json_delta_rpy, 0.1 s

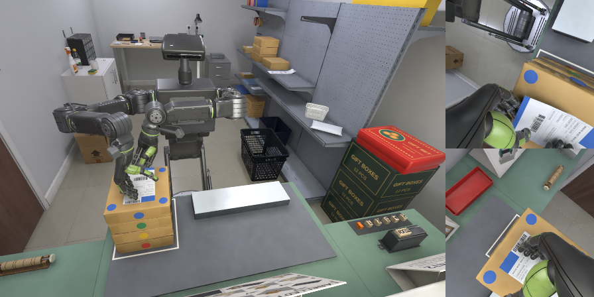R 523 -195 1077, 9 65 -76, 7 -76 -64, 78, tips 15 -1 125, 21 93 126, 4 92 125, -12 93 122, -27 96 107. L 416 -212 1067, 55 -51 -67, 72 -12 68, 26, tips 15 -28 124, 21 -70 125, 4 -67 125, -13 -67 121, -28 -67 109. Base. Camera 1087 -100 1612, -79 23 -57, 24 97 6

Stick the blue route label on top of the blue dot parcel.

{"right": {"grip": 0.86, "middle": {"middle_x": -0.2, "middle_y": 1.2, "middle_z": -0.8}}, "left": {"grip": 0.32, "index": {"index_x": 0.0, "index_y": 1.7, "index_z": 0.6}, "little": {"little_x": -0.2, "little_y": -1.9, "little_z": 0.2}}}
